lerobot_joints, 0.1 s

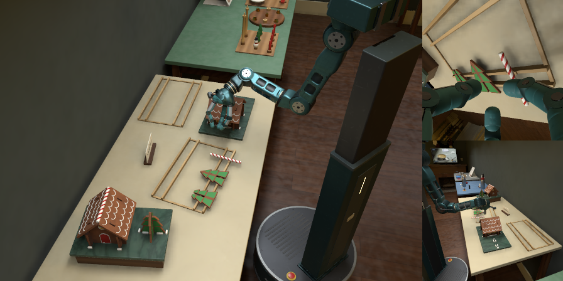R joints -21 10 95 62 -72 150, 372 310 135, -33 56 -76, -52 -78 -34, 29, tips 0 -23 153, 19 11 153, -20 11 153. Torso joints 812. Base. Camera -675 1157 1284, 58 -45 -68, -61 -79 0
{"j1.pos": -20.9, "j2.pos": 9.7, "j3.pos": 94.6, "j4.pos": 61.6, "j5.pos": -72.2, "j6.pos": 149.8, "grip.pos": 19, "thumb_x.pos": 0.0, "thumb_y.pos": -22.8, "thumb_z.pos": 152.7, "index_x.pos": 19.4, "index_y.pos": 11.2, "index_z.pos": 152.6, "middle_x.pos": -19.6, "middle_y.pos": 11.3, "middle_z.pos": 152.6, "t1.pos": 812.3, "forward.pos": 0.0, "left.pos": 0.0, "turn_left.pos": 0.0}

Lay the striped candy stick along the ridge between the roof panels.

{"j1.pos": -22.3, "j2.pos": 5.0, "j3.pos": 96.3, "j4.pos": 61.5, "j5.pos": -69.5, "j6.pos": 148.7, "grip.pos": 20, "thumb_x.pos": 0.0, "thumb_y.pos": -23.3, "thumb_z.pos": 152.6, "index_x.pos": 19.5, "index_y.pos": 11.8, "index_z.pos": 152.8, "middle_x.pos": -19.7, "middle_y.pos": 11.9, "middle_z.pos": 152.7, "t1.pos": 812.3, "forward.pos": 0.1, "left.pos": 0.0, "turn_left.pos": 0.0}
